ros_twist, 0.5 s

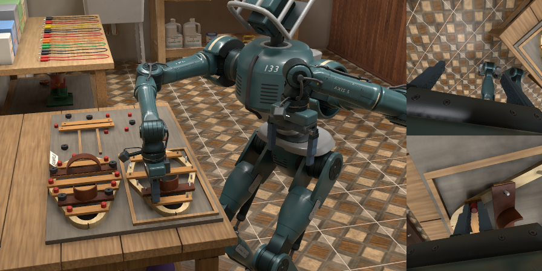R 536 -15 57, 0 1 -100, -48 -88 -1, 15. L 380 342 274, 0 0 -100, 0 -100 0, 110. Base. Camera 1371 1055 855, -63 -66 -41, -72 69 0

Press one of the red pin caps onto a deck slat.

right_twist: {linear: {x: -0.002, y: -0.001, z: -0.017}, angular: {x: 0.00, y: 0.00, z: 0.00}}
right_gripper: {position: 0.000}
left_twist: {linear: {x: 0.000, y: 0.000, z: 0.000}, angular: {x: 0.00, y: 0.00, z: 0.00}}
left_gripper: {position: 0.110}
cmd_vel: {linear: {x: 0.000, y: 0.000}, angular: {z: 0.000}}
